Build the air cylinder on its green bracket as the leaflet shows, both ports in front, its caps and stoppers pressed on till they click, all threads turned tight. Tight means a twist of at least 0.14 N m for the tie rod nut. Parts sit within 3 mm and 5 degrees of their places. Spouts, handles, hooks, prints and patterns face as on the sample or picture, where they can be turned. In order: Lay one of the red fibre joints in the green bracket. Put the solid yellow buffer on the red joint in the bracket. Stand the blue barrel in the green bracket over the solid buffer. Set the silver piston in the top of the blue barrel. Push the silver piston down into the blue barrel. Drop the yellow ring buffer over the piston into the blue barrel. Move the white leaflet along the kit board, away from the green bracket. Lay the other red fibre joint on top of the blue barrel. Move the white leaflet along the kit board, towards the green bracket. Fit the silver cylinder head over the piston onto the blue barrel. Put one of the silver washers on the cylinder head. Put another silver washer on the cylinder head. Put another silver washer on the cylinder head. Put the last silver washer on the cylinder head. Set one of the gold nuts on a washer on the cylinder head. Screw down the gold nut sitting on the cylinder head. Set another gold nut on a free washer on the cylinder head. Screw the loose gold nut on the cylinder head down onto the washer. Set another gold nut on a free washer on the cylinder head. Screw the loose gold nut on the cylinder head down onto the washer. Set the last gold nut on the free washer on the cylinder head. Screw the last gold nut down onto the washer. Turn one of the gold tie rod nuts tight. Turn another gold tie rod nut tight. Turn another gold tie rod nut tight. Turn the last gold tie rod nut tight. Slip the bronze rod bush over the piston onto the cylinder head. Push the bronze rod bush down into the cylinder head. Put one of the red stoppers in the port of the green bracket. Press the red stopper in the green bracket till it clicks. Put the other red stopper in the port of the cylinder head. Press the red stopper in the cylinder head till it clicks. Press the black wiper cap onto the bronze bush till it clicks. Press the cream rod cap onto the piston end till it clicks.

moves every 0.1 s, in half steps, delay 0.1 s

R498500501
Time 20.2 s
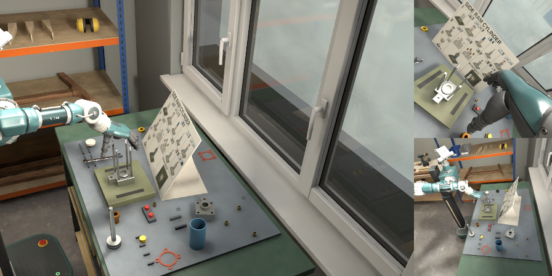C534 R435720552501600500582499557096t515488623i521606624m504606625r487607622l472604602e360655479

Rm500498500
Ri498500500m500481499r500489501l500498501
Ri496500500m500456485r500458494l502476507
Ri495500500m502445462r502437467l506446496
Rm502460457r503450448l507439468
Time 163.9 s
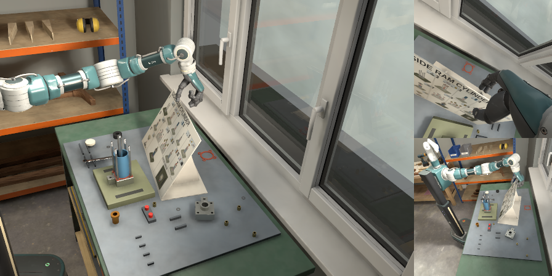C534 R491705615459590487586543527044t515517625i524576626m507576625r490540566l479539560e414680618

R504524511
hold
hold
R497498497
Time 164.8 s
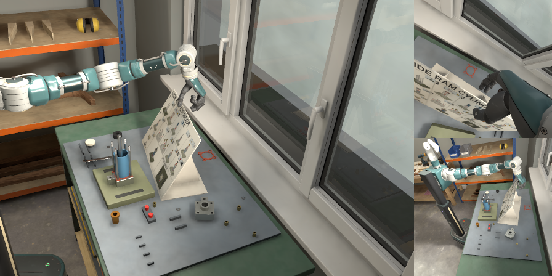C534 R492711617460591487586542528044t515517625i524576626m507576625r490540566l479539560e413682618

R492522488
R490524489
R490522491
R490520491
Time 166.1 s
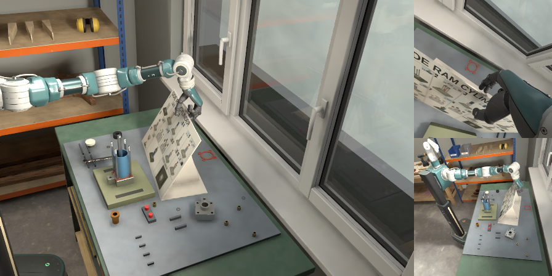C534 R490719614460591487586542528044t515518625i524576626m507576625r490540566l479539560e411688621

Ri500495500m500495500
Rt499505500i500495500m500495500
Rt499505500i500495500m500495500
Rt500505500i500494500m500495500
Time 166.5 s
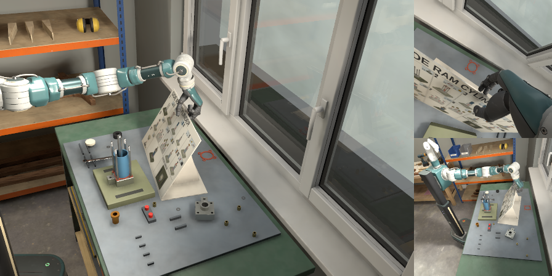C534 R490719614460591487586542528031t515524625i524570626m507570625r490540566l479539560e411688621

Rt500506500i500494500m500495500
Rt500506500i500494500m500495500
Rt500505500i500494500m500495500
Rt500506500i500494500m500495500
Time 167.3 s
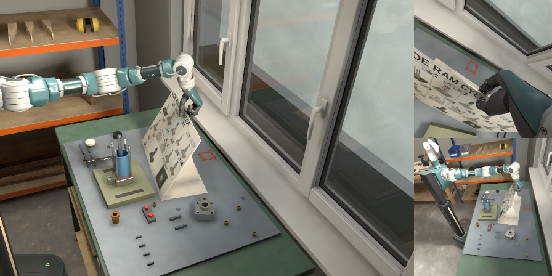C534 R490719614460591487586542528004t515538625i524556626m507557626r490540566l479539560e411688621

Rt500505499i499500499m500494500
Rt501517493i497490496m499494496r500500499l500500499
Rt504531484i496482492m498487491r500500497l500500497
Rt506540475i495477489m498481487l501500497
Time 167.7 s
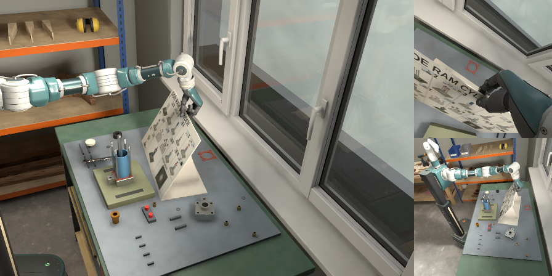C534 R490719614460591487586542528000t515541625i524554626m506555626r490540566l478539559e411688621

Rt506539476r500500497
Rt505538477r500500497l501501498
Rr500500497l500500498
R497498499r500500497l500500498
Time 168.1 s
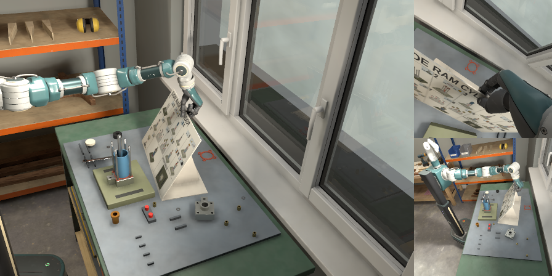C534 R490719614460591487586542528000t515543624i523554626m505554625r490540562l479540556e411688621

Rr500500497l500500498
R497496499
Rr500501498l500501498
hold
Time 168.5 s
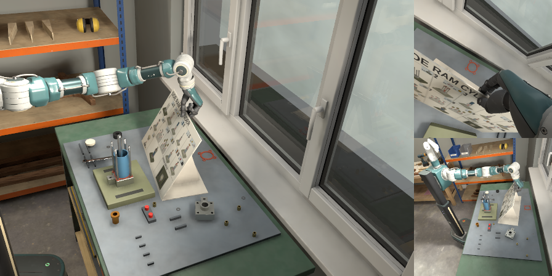C534 R490719615460591487586542528000t515543624i523554626m505554625r490540559l479540553e411688621

hold
R485492495r499501499l500501499
R476488491
R471484489
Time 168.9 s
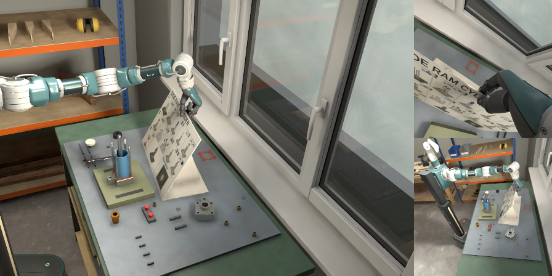C534 R488718614460591487586542528000t515542624i523554626m505554625r490541557l478542552e409689622

R471484489r500501499
R471482489500500500500
R473478490e491496510
R480472492e494480508
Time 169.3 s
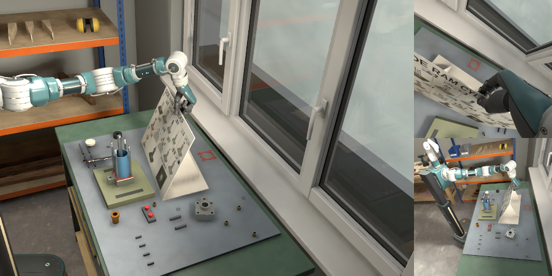C534 R482715612460591487586542528000t515542624i523553626m505554625r490542556l478542551e406690625

R485468495e498466507
R492464494e499456504
R495462498e501454502
R491450510
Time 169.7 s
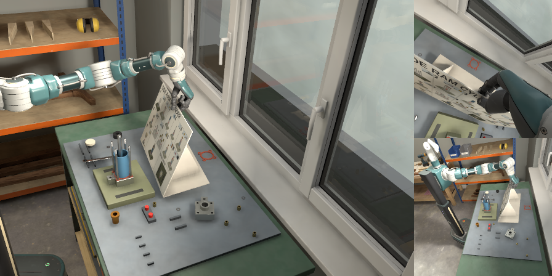C534 R481708612460591487586542528000t515542624i523553626m505554625r490542556l478542551e405682627

R480444526
R462454549500498500500e466454529
R449470571e445454543
R439484585501496502500e437464545
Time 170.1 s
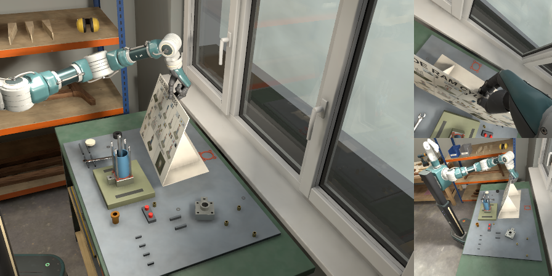C534 R475700622460591487586542529000t515542624i523553626m505554625r490542556l478542551e398673634

R439494587e437490539
R441498586500498500500
R440498584500498500500
R439496585
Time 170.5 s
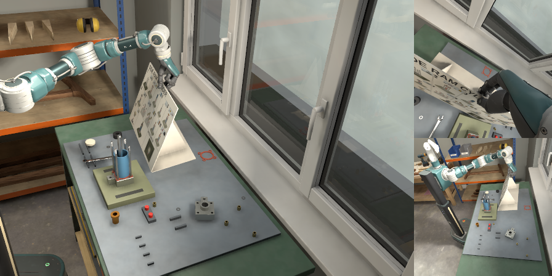C534 R462699641461591486585542531000t515542624i523553625m505554625r490542556l478542551e384673642

R437498586500498500500
R437498588500496500500
R439496587
R441498586503498501500e456498513
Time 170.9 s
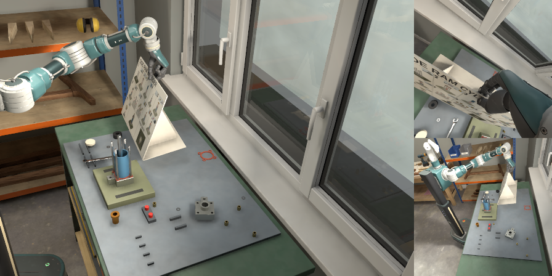C534 R450699660461591485585542532000t515542624i523553625m505554625r490542556l478542551e373675647

R442500584e462496511
R447514573501498502500e469504509
R457528559500498500500
R471534538500498500500
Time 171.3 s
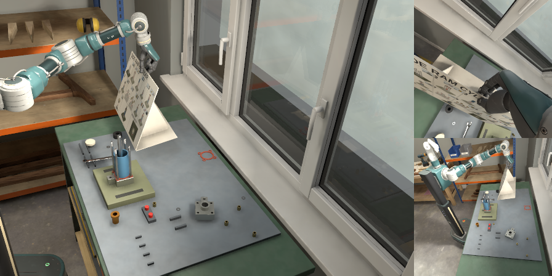C534 R440703676461591485584542533000t515542624i523553625m505554625r490542556l478542551e365676650

R482528521
R492514507
R496502499
Rt504538477m499482489r500501499
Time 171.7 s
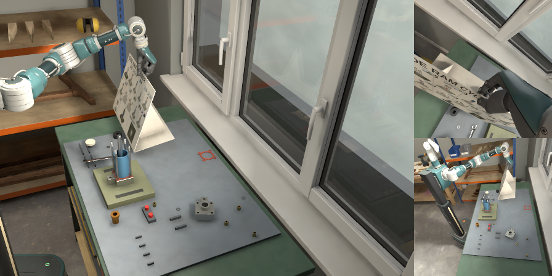C534 R438707679461591485584542534000t515542624i523553625m505554625r490542556l478542551e363678650

hold
R499498498
R501510502
R500522506
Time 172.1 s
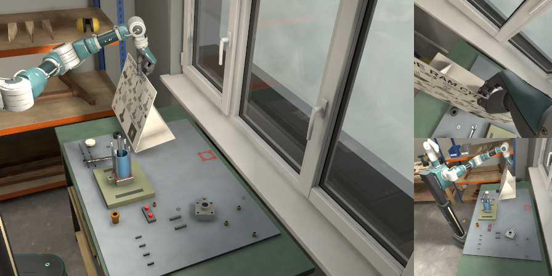C534 R438708680461591485584542534000t514542624i523553625m506554625r490543556l478542551e363679650

R499526504
R499522503
R500516500
R504512499
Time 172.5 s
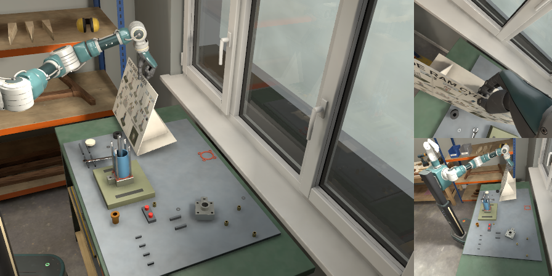C534 R438713681461591485584542534000t514542624i523553625m506554625r490543556l478542551e363682650

R508510497
R512506498
R514506497
R516506497
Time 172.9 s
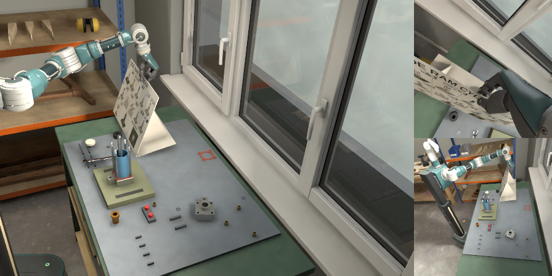C534 R441715681461591485584542534000t514542624i523553625m506554625r490543556l478542551e365682650

R514506497
R515506499
R515506499
R515506499
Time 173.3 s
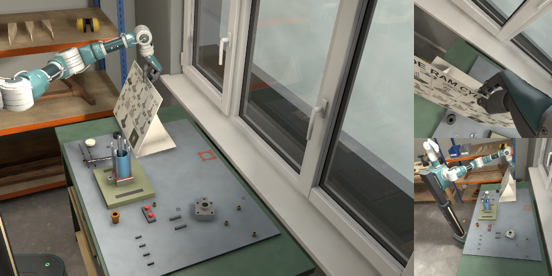C534 R444717681461591485584542534000t514542624i523553625m506554625r490543556l478542551e369683649

R514504497
R514506497
R513506500
R511504500
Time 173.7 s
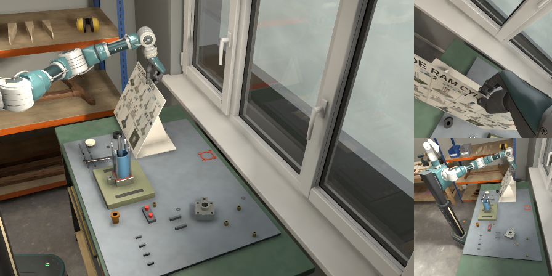C534 R448719682460591485584542534000t514542624i523553625m506554625r490543556l478542551e372683648

R506502498
hold
hold
R497496497t503530485i497484493m499486493
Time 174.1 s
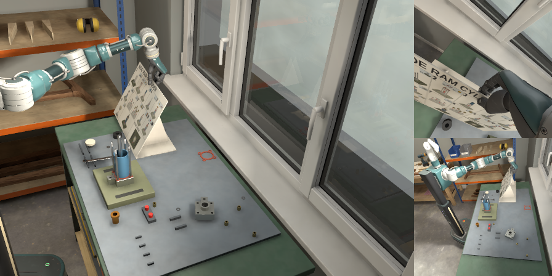C534 R449719682460591485584542534000t514542624i523553625m506554625r490543556l478542551e374683647

Rt501511496i499494498m499495498
R499496498t499500500i499500500m499500500
R499494498t498499500i497501500m498501500
R504486499t499499499i498502499m499502499
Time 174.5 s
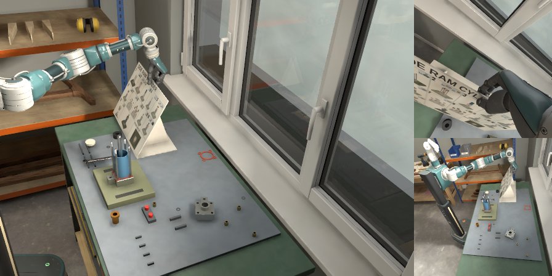C534 R449719682461591485584542534001t515540625i525555626m507556626r490543556l478542551e374682647

R508478499t499499499i499502499m499502499
R513470502t500494499i499505499m499505499r500499501l500499501
R514466504t500489500i500512500m500512500r500499502l500498504
R514466504t501485500i500515500m500515500r500498506l500499503
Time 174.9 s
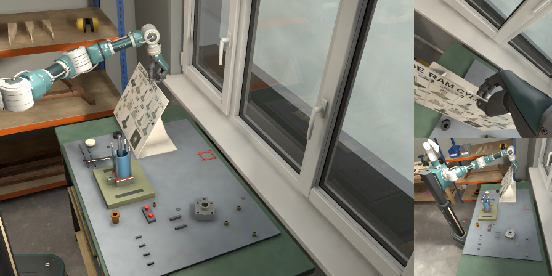C534 R452714683461591485584542534012t514534624i523561625m506562625r490542557l478541553e378678645

R514468504t501485501i500514501m500514501r500499504l501498503
R511470502i500508500m500507500r500497504l501499504
R509474501t500495500m500502500r500498503l501499504
R504484499r500499503l500501503
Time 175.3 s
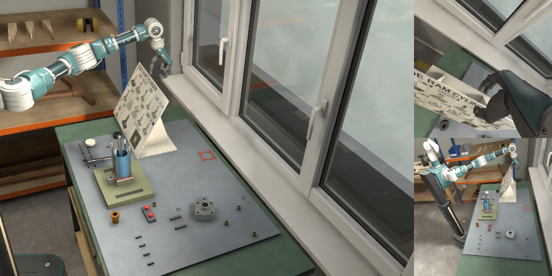C534 R455708684460591485584542534040t515520625i524574625m506575625r490539563l479539558e383673643

Rl500500502
Rr500501501
Rr500501501
Rr500501501
Rr500501501
hold
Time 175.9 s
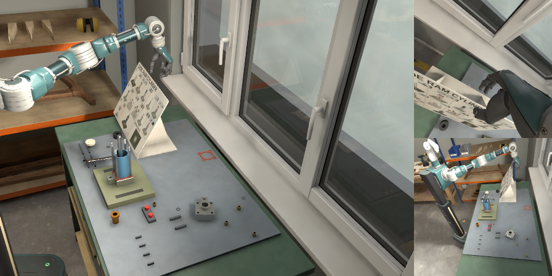C534 R455707684460591485584542534040t515520624i524574625m506574625r490540566l478539559e384673643

Rr500500501
hold
R498500494
hold
R497498497
Rt500499501i500502501m500499500
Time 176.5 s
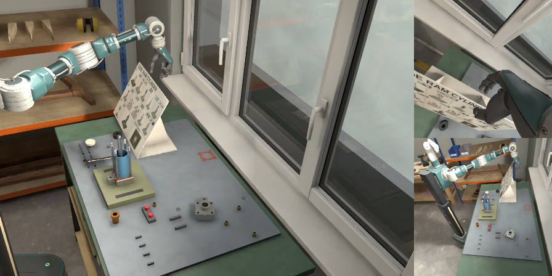C534 R455708684460591485584542534040t515520624i524574625m506574625r490540566l478539560e384673643

R497498497t500492502i499509502m499491496
R497498497499500498500t500481501i496520501m499476479
Rt500474499i494525498m500471460
R497498497t500477497i493521496m500481460
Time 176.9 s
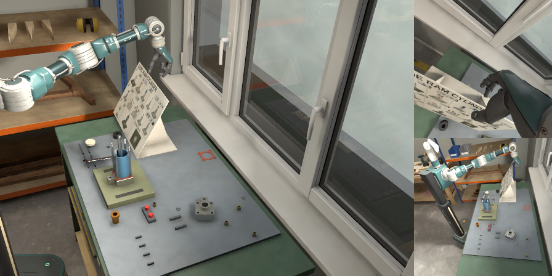C534 R455707684461591484584542534055t515502626i520594627m505549602r490540566l478539560e384673643

Rt500486497i495511497m501494477
Rm501498491
Rm500500495
Rm500500495
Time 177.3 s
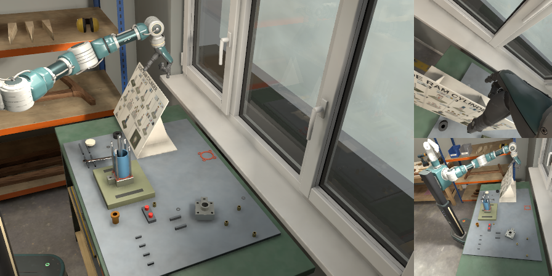C534 R455707684461591484584542534071t515488623i515605624m506543577r490540566l478539560e384673643

Rm500501497
hold
R500500494t500508502i500491502
R509504482501504497500t500514502i500485502
R522510467505508496500t500515500i500484496
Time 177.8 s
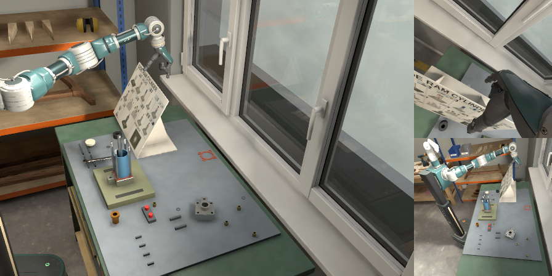C534 R456708684461591484584542534065t515492624i515600625m506544574r490540566l478539560e384674643

R540518450506512494500t500512495i500488491e511514496
R554526437506514492500t500509490i501489484
R563530427507516489500t501511484i501489487
R568532421509520488500t501509487i501489492
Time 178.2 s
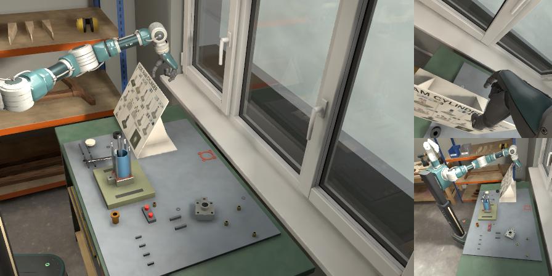C534 R465712674465593491589536527038t515509618i516580612m506544574r490540566l478539560e385678642

R568534421509520488500t501512492i501491498
R568534421506520487500t500503497i500500499
R570532421506520487500t500505498i501496498m500500498r500500498l501501499
R570532421509520488500t500503499i500498500m501500500r499500500l501500500e539520472
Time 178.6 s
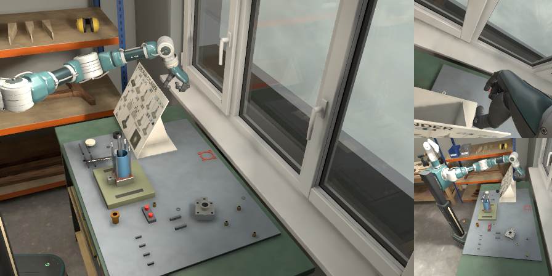C534 R480720658472596501595527516023t516520607i517572607m506544574r490540566l478539559e392684638

R568536421509520488500m500500501e540522469
R567540424508520487500t501502500m500500501r500500501l500500501e537526468
R563548427508522487500t500502500i500497499l500500499e537532466
R558558431508522487500t500506499i501493498m500500497r500500497l500500498e533534467
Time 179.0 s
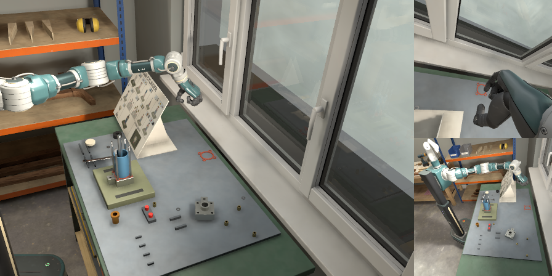C534 R496728642481598511598518503018t517523606i517569608m506544574r490540566l479539560e399689632

R550572438508522487500t499500500i500499500m500500499r500501500l501500500
R543582447508522487500t500499501i499503501m500500501r500500501l500500501
R534592457508522487500
R526598465508522487500i500502500
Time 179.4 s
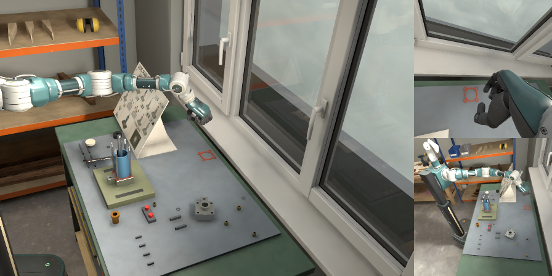C534 R507744630493598519599510487016t516525606i517568608m506543574r490540566l479539559e403699627

R518604473508520487500
R514604478508520487500
R509598482507518489500e501550472
R507586483505516490500e505540471
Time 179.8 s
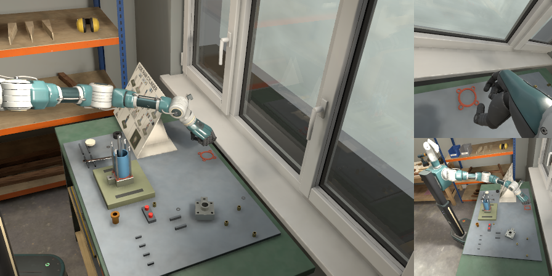C534 R512766626505597525596502473017t517524607i517569607m506544575r490540566l478539560e402711622

R504564486504512492500
R503542490504508494500
R501520496503504497500
hold
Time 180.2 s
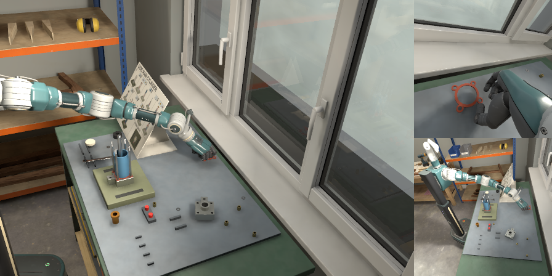C534 R513778624511595528594499466017t517524607i517569607m506544575r490540566l478539560e402715619

R497498497
hold
R497500497
R497506497498502501500
R499514498
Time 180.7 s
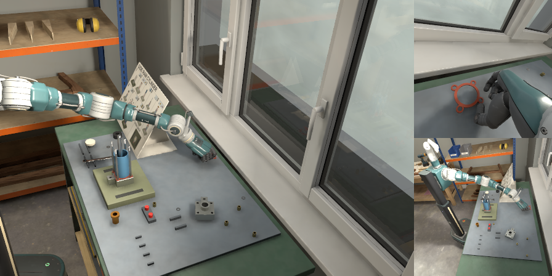C534 R513779624511595527594499465017t517524607i517569607m506544575r490540566l478539560e402716618

R499516498500502500500
R497514497500502500500
hold
R497500499
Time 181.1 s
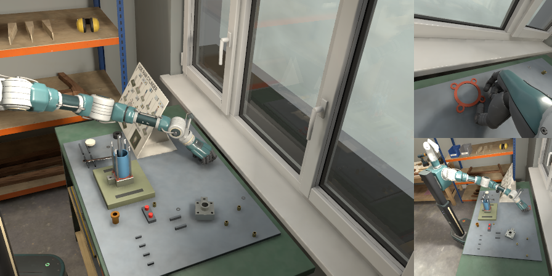C534 R514782624512596526593499464017t517524607i517569607m506544575r490540566l478539560e403717617

R497498499
R497498497
hold
R497498497
hold
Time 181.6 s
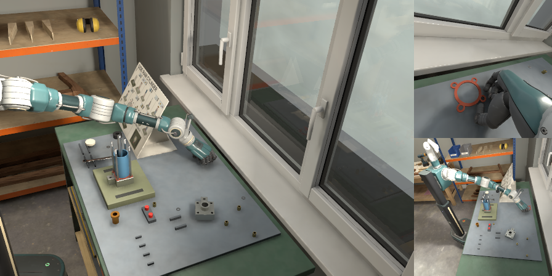C534 R514783624512596526593499464017t517524607i517569607m506544575r490540566l478539560e403717616

R497500497
R497500497
R497500497
R497502497
hold
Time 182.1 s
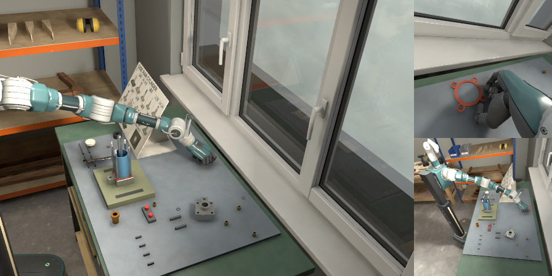C534 R514783624512596526593499464017t517524607i517569607m506544575r490540566l478539560e403718616

R497502499
R497504499
hold
R497498499
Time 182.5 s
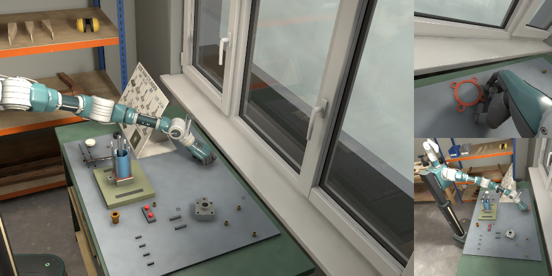C534 R514783624511596527593499464017t517524606i517569607m506544575r490540566l478539560e404718616

hold
hold
hold
hold
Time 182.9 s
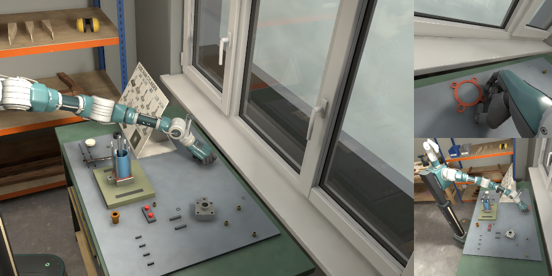C534 R514783624511596526593499464017t517524607i517569607m506544575r490540566l478539560e403718616

hold
Rt500502500i500498501
Rt500505500i500495501
R497498497501500502500t501505500
Ri501494500
Ri501494500
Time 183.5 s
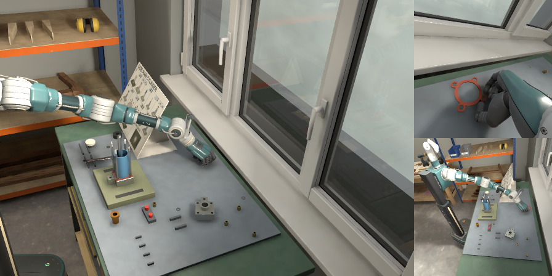C534 R514783624510596527593500464010t518529607i518564608m506544575r490540566l478539560e404717616

Rt500502500i501494500
R497500497t500502500i501494500
R497500497503500501500t500503500i501494500
Rt500504500i501494500
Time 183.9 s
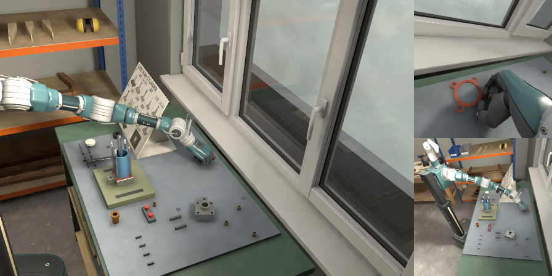C534 R514783623510596527593500464005t518530607i519557609m506544575r490540566l478539560e404717615

Rt500501499i500498498
Rt500506497i501495496m500500498r500500498l500500498
Rt500509495i501491494m500500497r500500497l501500497
R495492498t501510495i502489494m500500497r500500497
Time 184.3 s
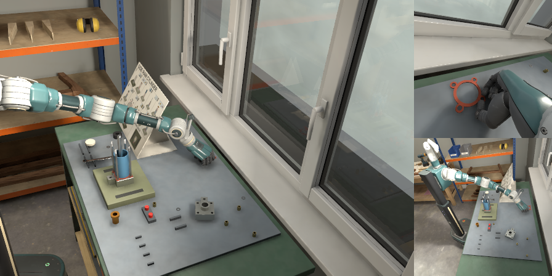C534 R514783624510596527593501464004t518532607i519558609m506544573r490540565l479539558e404717615

R497486497i502489493m500500497r500500497l501501497
R497480499t500508495i502490493m500500497r500500497
R497476499t500504497i500492495m500500497r500500497l500500498
R497476497t499503497i500494496m500500497r500500497l500500498
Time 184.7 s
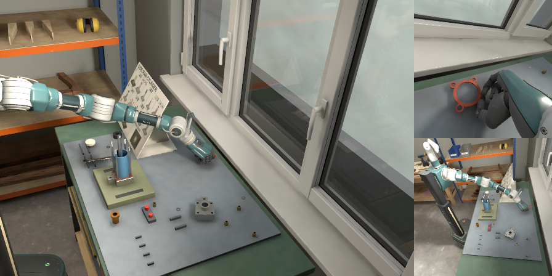C534 R514780624510596527593501464004t518532607i519558609m506544569r490540561l479540555e404716617

R497478497m500500497l500501498
R497486497m500500497r500501497l500501498
Rm500500497l500501498
hold
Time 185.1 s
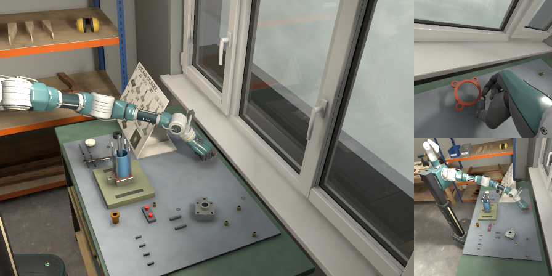C534 R514777623510596527593501464004t518532607i518558609m507544565r490541557l478541552e403715618

Rm500501498r500501499l500501499
R497496497
R497484497
R495468498r499501499
R487454494500504500500
